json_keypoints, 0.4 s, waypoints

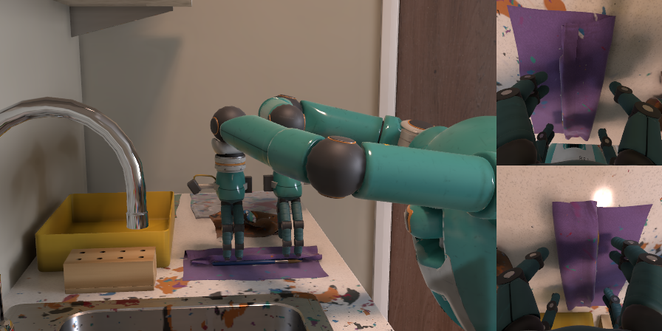R 434 -3 40, -1 0 -100, -1 100 0, 93, tips 0 -56 145, 12 55 147, -12 55 147. L 547 -3 38, 1 -1 -100, 0 -100 1, 93, tips 0 55 146, 12 -54 147, -12 -55 147. Base. Camera 637 1159 412, -11 -98 -18, -99 11 -1
{"right": {"points": [435.1, -3.2, 159.6, 434.5, -59.3, 39.3, 433.8, 53.8, 39.8], "thumb": [0.0, -55.5, 145.3], "index": [11.5, 54.7, 146.8], "middle": [-11.5, 54.7, 146.9]}, "left": {"points": [546.5, -2.6, 158.2, 547.2, -59.7, 38.6, 547.3, 53.2, 37.9], "thumb": [0.0, 55.3, 146.1], "index": [11.5, -54.4, 146.8], "middle": [-11.5, -55.0, 146.9]}, "base": [0.0, 0.0, 0.000]}

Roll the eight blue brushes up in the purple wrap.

{"right": {"points": [435.2, -28.8, 165.0, 434.4, -85.6, 45.0, 433.8, 27.7, 44.9], "thumb": [0.0, -55.8, 145.3], "index": [11.5, 55.1, 146.8], "middle": [-11.5, 54.6, 146.7]}, "left": {"points": [546.5, -28.5, 164.9, 547.3, -86.7, 45.7, 547.6, 26.4, 44.1], "thumb": [0.0, 55.6, 146.1], "index": [11.5, -54.8, 146.7], "middle": [-11.5, -55.4, 146.9]}, "base": [-0.1, 0.2, 0.000]}
